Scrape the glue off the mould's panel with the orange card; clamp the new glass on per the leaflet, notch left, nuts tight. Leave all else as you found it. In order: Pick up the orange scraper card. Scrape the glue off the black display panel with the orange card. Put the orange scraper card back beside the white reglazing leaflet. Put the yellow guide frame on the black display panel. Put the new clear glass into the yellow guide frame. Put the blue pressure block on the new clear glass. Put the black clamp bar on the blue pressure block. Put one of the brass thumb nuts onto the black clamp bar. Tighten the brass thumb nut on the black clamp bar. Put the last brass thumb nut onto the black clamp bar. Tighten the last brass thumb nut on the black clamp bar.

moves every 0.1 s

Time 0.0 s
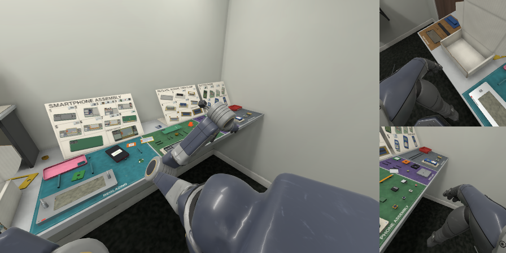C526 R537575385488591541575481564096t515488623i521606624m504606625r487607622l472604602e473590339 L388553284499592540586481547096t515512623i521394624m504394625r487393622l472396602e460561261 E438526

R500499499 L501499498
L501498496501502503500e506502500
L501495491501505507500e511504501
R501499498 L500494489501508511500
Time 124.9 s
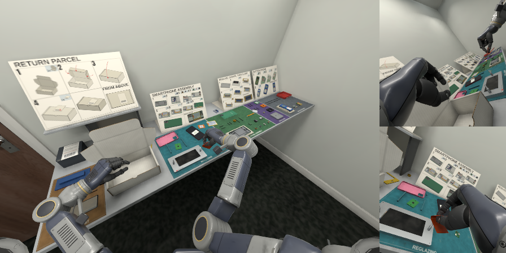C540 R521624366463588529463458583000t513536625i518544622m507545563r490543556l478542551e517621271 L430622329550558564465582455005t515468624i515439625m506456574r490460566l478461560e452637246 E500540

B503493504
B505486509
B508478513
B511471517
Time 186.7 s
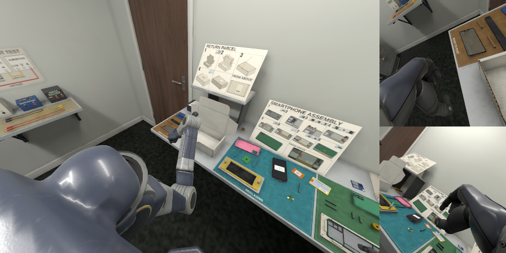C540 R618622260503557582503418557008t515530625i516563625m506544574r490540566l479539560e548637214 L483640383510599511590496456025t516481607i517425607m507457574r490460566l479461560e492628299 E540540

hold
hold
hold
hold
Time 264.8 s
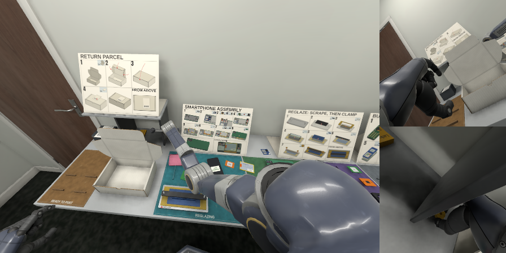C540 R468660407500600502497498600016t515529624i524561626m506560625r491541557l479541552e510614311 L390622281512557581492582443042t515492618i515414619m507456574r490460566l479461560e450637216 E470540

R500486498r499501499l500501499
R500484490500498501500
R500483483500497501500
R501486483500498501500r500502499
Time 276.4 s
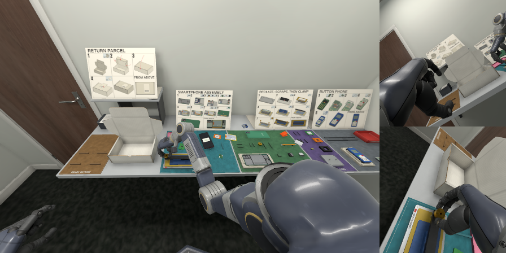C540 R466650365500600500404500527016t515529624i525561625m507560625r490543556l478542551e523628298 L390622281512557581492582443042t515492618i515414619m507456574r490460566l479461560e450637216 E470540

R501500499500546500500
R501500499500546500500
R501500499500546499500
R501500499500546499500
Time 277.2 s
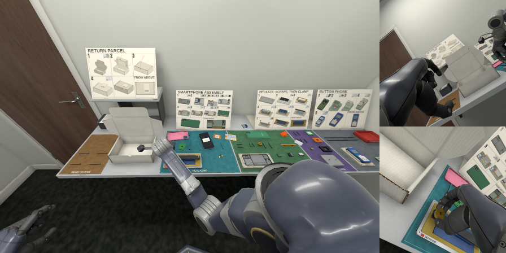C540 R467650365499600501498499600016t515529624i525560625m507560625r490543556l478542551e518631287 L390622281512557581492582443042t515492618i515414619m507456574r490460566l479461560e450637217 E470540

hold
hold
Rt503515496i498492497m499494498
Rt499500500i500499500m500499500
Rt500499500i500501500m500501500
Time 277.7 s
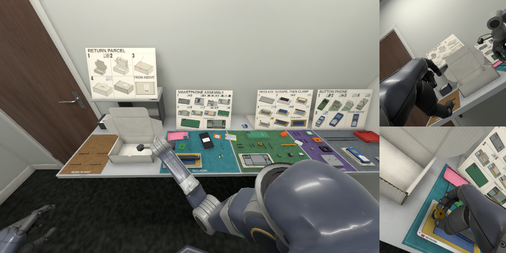C540 R467650365500600501499499600018t515528625i525561625m507560625r490543556l478542551e518631287 L390622281512557581492582443042t515492618i515414619m507456574r490460566l479461560e450637216 E470540

Rt500498500i500503500m500503500
R501500499t500498500i500504500m500504500
Rt500494500i500509500m500509500r500499502l500499501
Rt501487499i500515500m500516500r500496503l500500503
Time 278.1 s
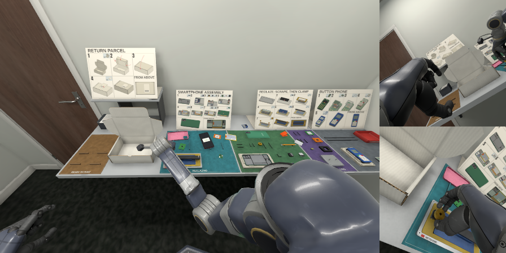C540 R467650365500600500499500600027t514524625i525566626m507566625r490543556l478542551e518631287 L390622281512557581492582443042t515492618i515414619m507456574r490460566l479461560e450637216 E470540

Rt501490500i499513500r500499505l500499503
Rr500499503l501498506
Rt500499500r500501505
hold
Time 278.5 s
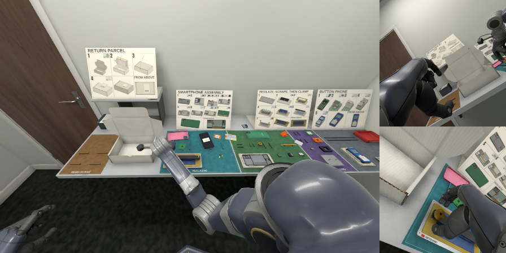C540 R467650365500600500499500600050t515514624i524579626m507579625r490541562l479539557e518631287 L390622281512557581492582443042t515492618i515414619m507456574r490460566l479461560e450637216 E470540

Rr500501503l500500502
Rr500500502
hold
Rr500499501
Rr500499501
hold
R501499503
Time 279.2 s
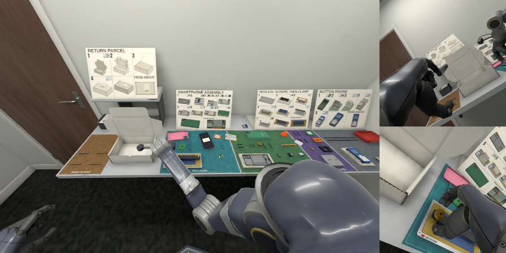C540 R467650365500600500499500600050t515514624i524579626m507579625r490540566l478539559e518631287 L390622281512557581492582443042t515492618i515414619m507456574r490460566l479461560e450637216 E470540

R500500509
R498500513
R494500511
R493499509
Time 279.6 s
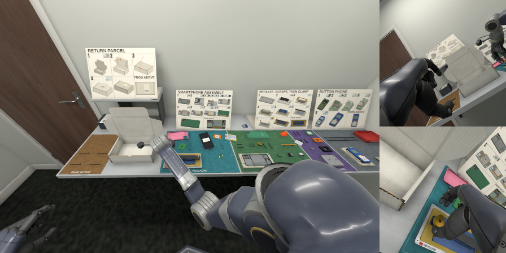C540 R465650369500600500499500600054t514509624i524579626m507579625r490540566l478539559e516629290 L390622281512557581492582443042t515492618i515414619m507456574r490460566l479461560e450637216 E470540

R494499510t502506500
R497499512t502508500
R502499513t501510500
R508500511t499512500
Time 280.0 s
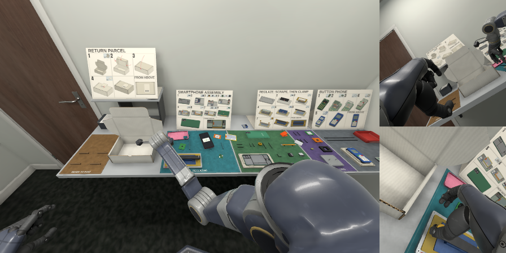C540 R463650374500600500499500600055t519509624i524579626m507579625r490540566l478539559e514627293 L390622281512557581492582443042t515492618i515414619m507456574r490460566l479461560e450637217 E470540

R512500508t496512500
R515500503t493509499
R516500498t491504499
R513501494t490498500
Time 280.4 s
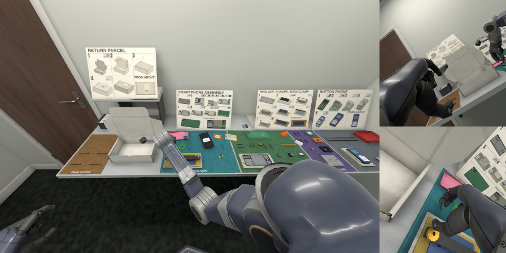C540 R468650375499600500499500600039t518525623i524579626m507579625r490540566l478539559e515628292 L390622281512557581492582443042t515492618i515414619m507456574r490460566l479461560e450637216 E470540

R509501490t492493500
R505501488t495491501
R500501487t498489501
R495501488t501488501
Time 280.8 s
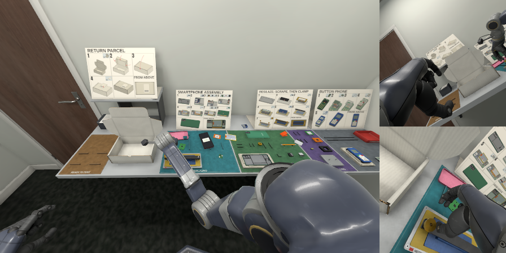C540 R469650372500600500499500600043t509521624i524579626m507579625r490540566l478539559e517630290 L390622281512557581492582443042t515492618i515414619m507456574r490460566l479461560e450637216 E470540

R491501490t503489501
R489500495t506492501
R488499499t508496501
R490499504t507501500
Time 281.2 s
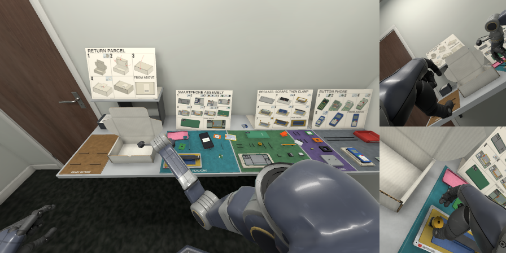C540 R465650370500600500499500600057t511507624i524579626m507579625r490540566l478539559e515629290 L390622281512557581492582443042t515492618i515414619m507456574r490460566l479461560e450637217 E470540

R493499508t506504500
R498499510t503506500
R503499511t501508500
R508500509t499508500
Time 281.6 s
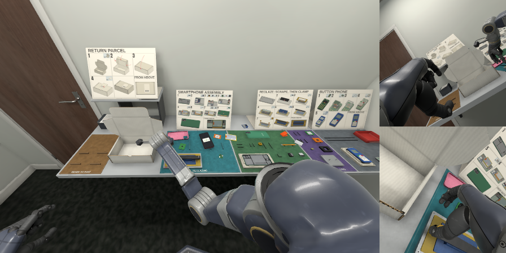C540 R463650374500600500499500600055t520509625i524579626m507579625r490540566l478539559e514627293 L390622281512557581492582443042t515492618i515414619m507456574r490460566l479461560e450637216 E470540

R511500507t496508499
R514500503t493508499
R516501499
R516501494t489501500
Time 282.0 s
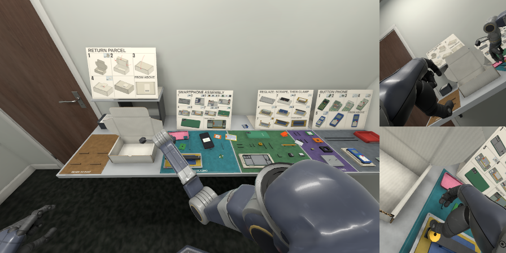C540 R467650376499600501499499600042t523522623i524579626m507579625r490540566l478539559e515628293 L390622281512557581492582443042t515492618i515414619m507456574r490460566l479461560e450637216 E470540

R512502490t488495501
R507502487t490491501
R500502486t494488501
R495502487t498488501
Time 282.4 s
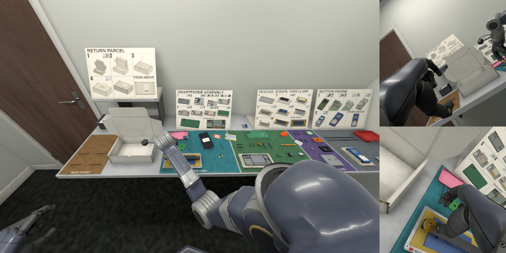C540 R469650372499600500499500600046t509518624i524579626m507579625r490540566l478539559e517630290 L390622281512557581492582443042t515492618i515414619m507456574r490460566l479461560e450637216 E470540

R492500491t501492500
R490499496t504495500
R490500501t505498500
R491500504t506501501
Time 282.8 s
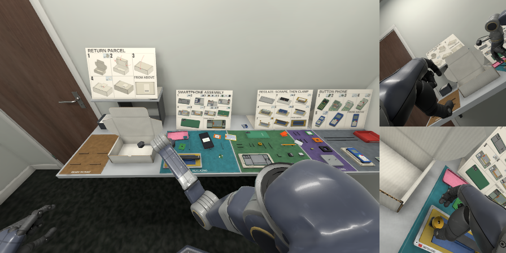C540 R465650370500600500499500600056t508507624i524579626m507579625r490540566l478539559e516629290 L390622281512557581492582443042t515492618i515414619m507456574r490460566l479461560e450637216 E470540

R493499508t507505501
R497499511t507508501
R502499512t506511500
R508500510t502513500
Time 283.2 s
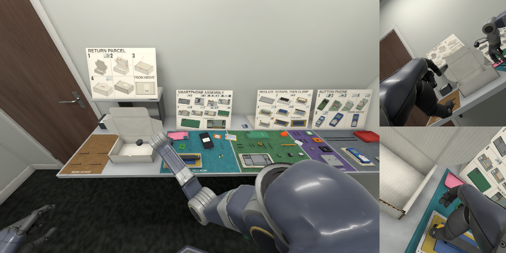C540 R463650374500600500499500600057t519506625i524579626m507579625r490540566l478539559e514627293 L390622281512557581492582443042t515492618i515414619m507456574r490460566l479461560e450637217 E470540

R512500508t499513500
R512500505t495511500
hold
Rt491502499
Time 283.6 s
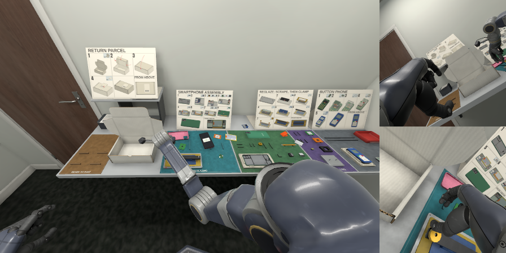C540 R466650376499600500499500600042t521521624i524579626m507579625r490540566l478539559e515628293 L390622281512557581492582443042t515492618i515414619m507456574r490460566l479461560e450637216 E470540

Rt491498499
Rt491495500
R506500498t493493500
R510500496t494491500
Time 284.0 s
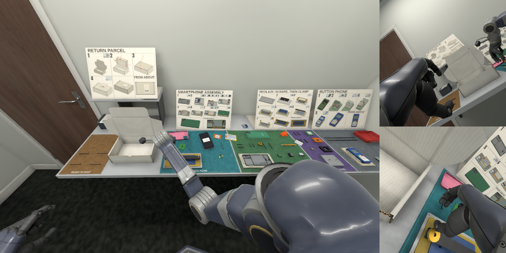C540 R466650376500600501499499600041t514523623i524579626m507579625r490540566l478539559e515628293 L390622281512557581492582443042t515492618i515414619m507456574r490460566l479461560e450637216 E470540

R512501493t496489500
R510502490t497488501
R505502488t499487501
R499501487t502488501
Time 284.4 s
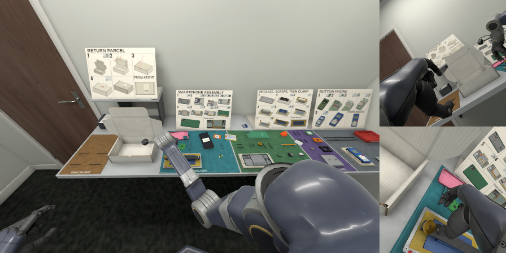C540 R469650373499600500499500600049t509515624i524579626m507579625r490540566l478539559e517630290 L390622281512557581492582443042t515492618i515414619m507456574r490460566l479461560e450637216 E470540

R495500488t504492501
R493499492t505497500
R491500497t504502500
R491500501t502506500
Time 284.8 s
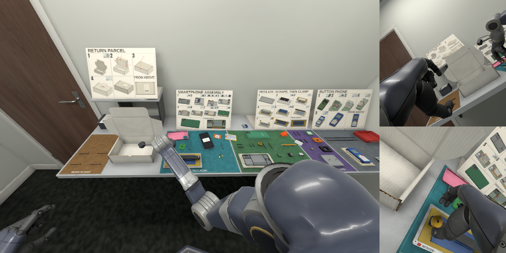C540 R466651370500600500499500600056t514507624i524579626m507579625r490540566l478539559e516630290 L390622281512557581492582443042t515492618i515414619m507456574r490460566l479461560e450637216 E470540

R492499505t502507500
R494499508t501508500
R498499511t501509500
R503500512t501511500
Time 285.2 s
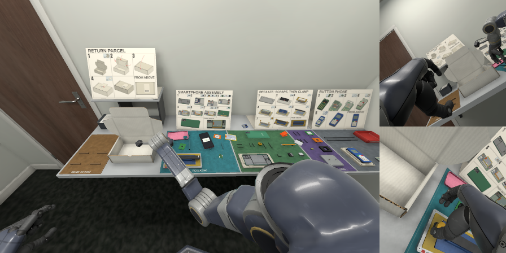C540 R463651373500600500499500600056t517508624i524579626m507579625r490540566l478539559e514628292 L390622281512557581492582443042t515492618i515414619m507456574r490460566l479461560e450637217 E470540

R508500511t499512500
R512499508t496511499
R515500504t494508499
R516501499t492503499
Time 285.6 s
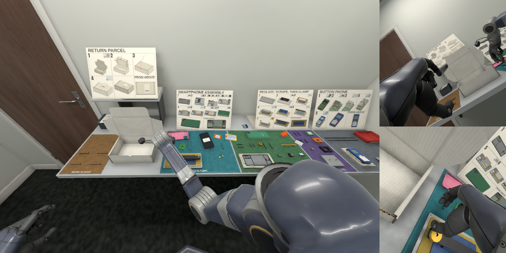C540 R466650376500600500499500600042t520522624i524579626m507579625r490540566l478539559e515628293 L390622281512557581492582443042t515492618i515414619m507456574r490460566l479461560e450637216 E470540

R514501494t491498500
R511501490t492493501
R506501488t495490501
R500501487t498488501
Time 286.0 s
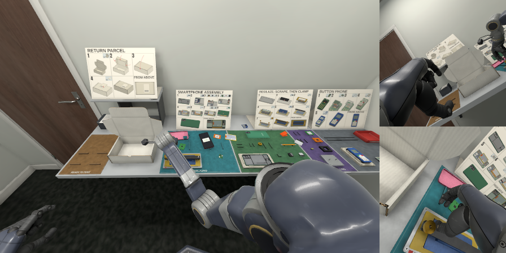C540 R469650373499600501499499600040t511523623i524579626m507579625r490540566l478539559e517630290 L390622281512557581492582443042t515492618i515414619m507456574r490460566l479461560e450637216 E470540

R495502488t501488501
R492501491t503489501
R489500495t506492501
R488499500t507496500
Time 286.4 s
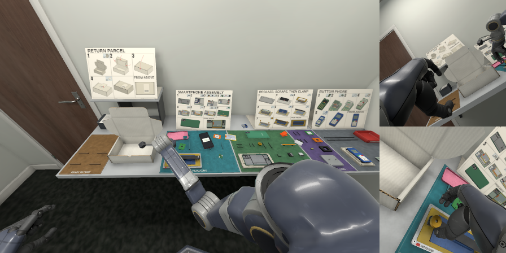C540 R466651370500600500499500600055t510509624i524579626m507579625r490540566l478539559e516630290 L390622281512557581492582443042t515492618i515414619m507456574r490460566l479461560e450637216 E470540

R491499505t507501500
R494499508t506504500
R499500510t503506500
R503500511t501508500
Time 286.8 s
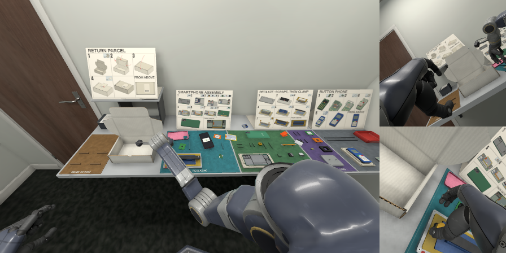C540 R463651373500600500499500600056t519508624i524579626m507579625r490540566l478539559e514628292 L390622281512557581492582443042t515492618i515414619m507456574r490460566l479461560e450637216 E470540

R508500509t498508500
R511499507t496508500
R514500503t493508500
R516501499t491506500
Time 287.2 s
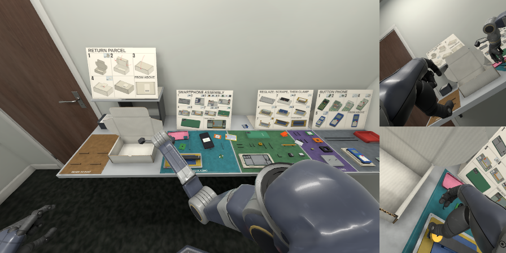C540 R466650376499600501499499600047t524516624i524579626m507579625r490540566l478539559e515628293 L390622281512557581492582443042t515492618i515414619m507456574r490460566l479461560e450637216 E470540

R516501495t489502500
R513502490t487496500
R508502487t488491500
R501502486t492488500
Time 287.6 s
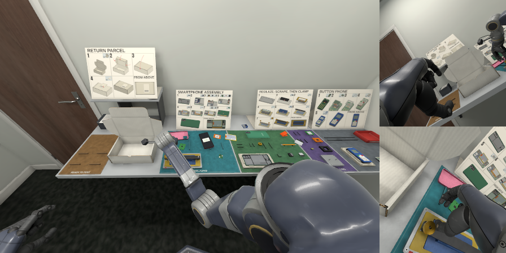C540 R469650373499600501499499600040t511524623i524579626m507579625r490540566l478539559e517630290 L390622281512557581492582443042t515492618i515414619m507456574r490460566l479461560e450637216 E470540

R495502487t497488500
R492500492t501492500
R492497494t504494501
R497491495t506497501
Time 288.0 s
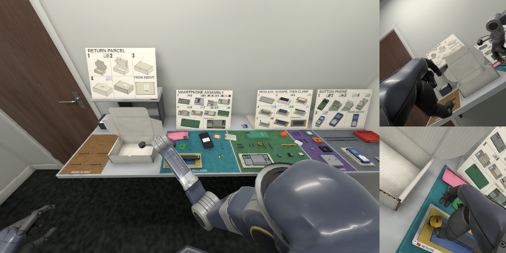C540 R467650369500600500499500600054t508510624i524579626m507579625r490540566l478539559e517630289 L390622281512557581492582443042t515492618i515414619m507456574r490460566l479461560e450637216 E470540

R500489496t506500501
Rt504503500
Rt502504500
Rt501504500
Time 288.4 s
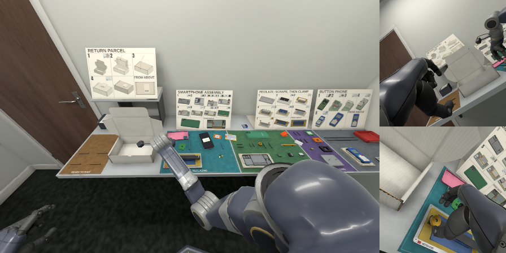C540 R466648368500600500499500600052t514512624i524579626m507579625r490540566l478539559e516630290 L390622281512557581492582443042t515492618i515414619m507456574r490460566l479461560e450637216 E470540

hold
hold
R502499492t500504500i500496500m500496500
R502499485500497500500t500505500i500495500m500495500
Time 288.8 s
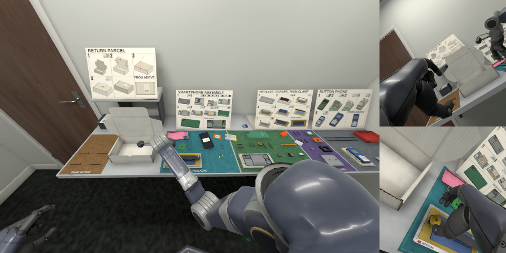C540 R467648367500600500499500600048t515515624i524578626m507578625r490540566l478539559e517630289 L390622281512557581492582443042t515492618i515414619m507456574r490460566l479461560e450637216 E470540

R501500488500481500500i500495500m500495500
R501500496500463500500t500504500i500495500m500496500
R502499500500455500500t500504500i500497500
R501499501500454500500i500498500m500498500
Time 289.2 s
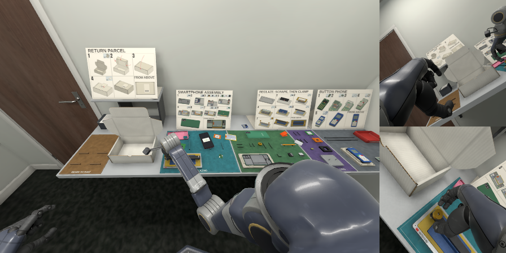C540 R467648364500600500455500589036t515520624i524572626m507572625r490540566l478539559e522632288 L390622281512557581492582443042t515492618i515414619m507456574r490460566l479461560e450637217 E470540

R501500500500454500500t501511498i499494499m499494499r500500498l501500498
R501499500500456501500t500501500i500500499m499500500r499500500l501500500
R501499500500467501500i500502500r500500501l500500501
R501500500500478501500r500500501
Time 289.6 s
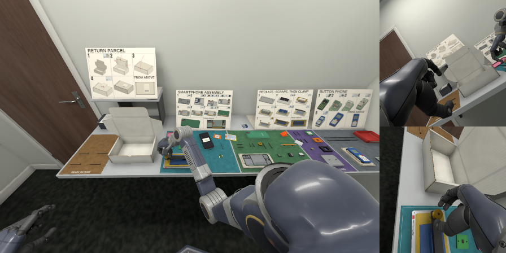C540 R467648365500600500412500547031t515524624i524570625m506570625r490540566l479539559e524630294 L390622281512557581492582443042t515492618i515414619m507456574r490460566l479461560e450637216 E470540

R501501499500484500500
R501501499500485500500m501500500
R501501499499485500500
R501501500500485501500
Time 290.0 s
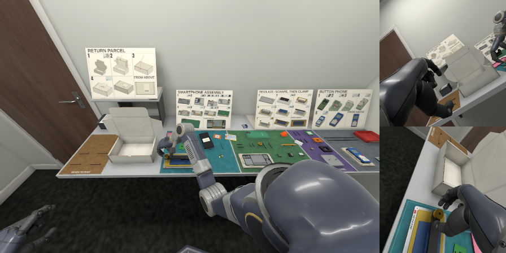C540 R467649365500600500403500524034t515522624i524572625m507571625r490540566l478539560e524628299 L390622281512557581492582443042t515492618i515414619m507456574r490460566l479461560e450637216 E470540

R500501499500485501500
R500501499500485500500
R501501499500485500500
R501500499500485500500
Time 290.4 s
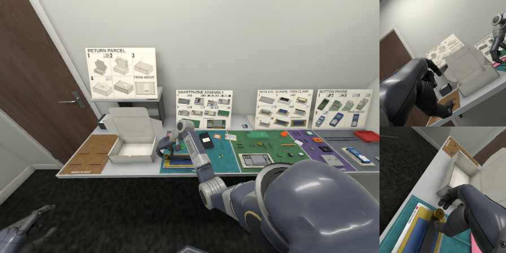C540 R467649364500600500400500501034t515522624i524572625m507571625r490540566l478539560e523625303 L390622281512557581492582443042t515492618i515414619m507456574r490460566l479461560e450637216 E470540

R501500499500485500500
R501501500500485500500
R501501500500485500500
R500501499500485500500
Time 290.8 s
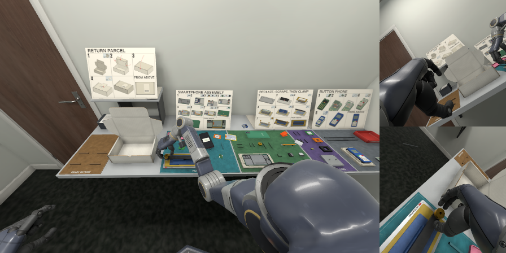C540 R467650365500600500403500478034t515522624i524572625m507571625r490540566l478539560e522622308 L390622281512557581492582443042t515492618i515414619m507456574r490460566l479461560e450637216 E470540

R501501499500485500500
R501500499500485500500
R501501499500485500500
R501501499500486500500
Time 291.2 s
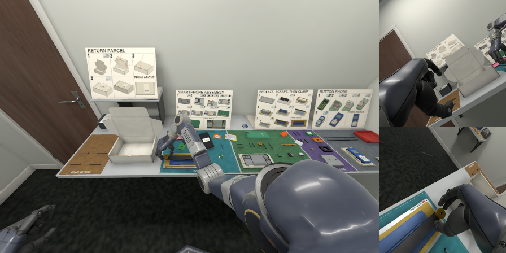C540 R467651364500600500410500456034t515522624i524572625m507571625r490540566l478539560e521617313 L390622281512557581492582443042t515492618i515414619m507456574r490460566l479461560e450637216 E470540

R501500500500491500500
hold
hold
hold
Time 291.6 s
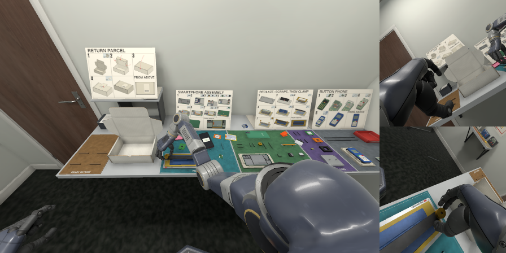C540 R467651364500600500414500449034t515522624i524572625m507571625r490540566l478539560e521616315 L390622281512557581492582443042t515492618i515414619m507456574r490460566l479461560e450637216 E470540

R500499498t500505500i500495500m500495500
R499499498
Rt500505500i500495500m500495500
Rt500504500i500495500m500495500
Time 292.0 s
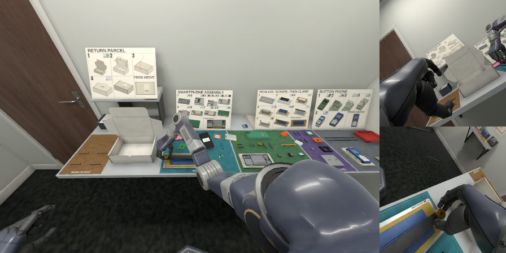C540 R466651364500600500414500449023t515527624i524566625m507566625r490540566l478539560e520616315 L390622281512557581492582443042t515492618i515414619m507456574r490460566l479461560e450637216 E470540

Rt500504500i500495500m500495500
Rt500499500i500495500m500495500
Rt500502500i500499500m500499500
Rt502516496i499494498m499494497r500500498l500500499
Rt503530489i498488495m499488494r500500497l501500497
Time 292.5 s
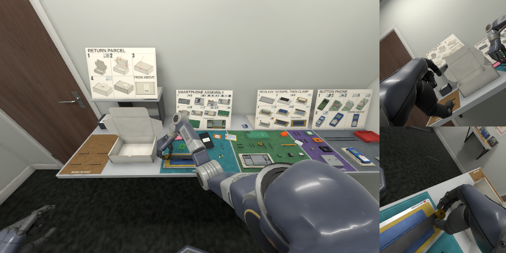C540 R466651364500600500414500449019t515528625i524563626m507562625r490540566l478539560e520616315 L390622281512557581492582443042t515492618i515414619m507456574r490460566l479461560e450637216 E470540

Rt505538482i497483493m499483491r500500497
Rt505536483i497482493r500500497l501501497
Ri497481493m499482492r500500497
R500499499500504500500r500500497l500500498
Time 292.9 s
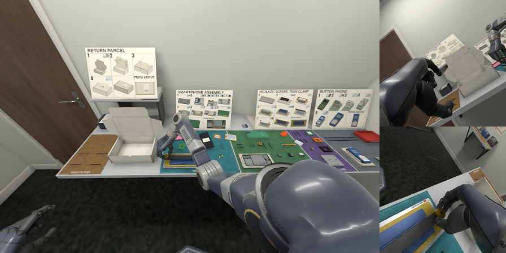C540 R466651364500600500414500449016t514531624i523562625m507562625r490540562l479540556e520616315 L390622281512557581492582443042t515492618i515414619m507456574r490460566l479461560e450637216 E470540

R500499499500523500500r500500497l500500498
R501500498500543500500e504528465
R501500498500552500500t505536483r500501497l500501498
R500500498500553500500
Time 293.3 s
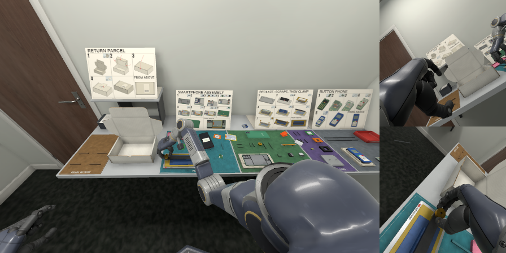C540 R466651364500600500400500500016t514531624i524562625m507562625r490540558l479540553e522625303 L390622281512557581492582443042t515492618i515414619m507456574r490460566l479461560e450637216 E470540

R500500499500554500500
R500500499500554499500t507536483m498482491r500501499l500501498
R500500499500554499500
R500500499501554500500
